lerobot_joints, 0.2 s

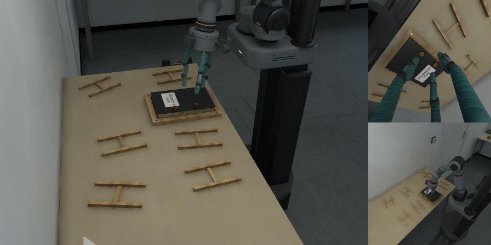R joints -85 76 12 137 6 24 -5, 369 225 130, 18 10 -98, 5 99 11, 62. Torso joints 748. Base. Camera 686 1379 814, -19 -79 -58, -97 24 0
{"j1.pos": -84.7, "j2.pos": 75.8, "j3.pos": 11.8, "j4.pos": 137.0, "j5.pos": 6.3, "j6.pos": 23.5, "j7.pos": -4.6, "grip.pos": 48, "t1.pos": 748.4, "forward.pos": 0.0, "left.pos": 0.0, "turn_left.pos": 0.0}

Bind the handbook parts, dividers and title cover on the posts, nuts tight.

{"j1.pos": -94.0, "j2.pos": 88.6, "j3.pos": 9.9, "j4.pos": 135.6, "j5.pos": 22.8, "j6.pos": 21.0, "j7.pos": -22.0, "grip.pos": 55, "t1.pos": 749.1, "forward.pos": 0.0, "left.pos": 0.0, "turn_left.pos": 0.0}
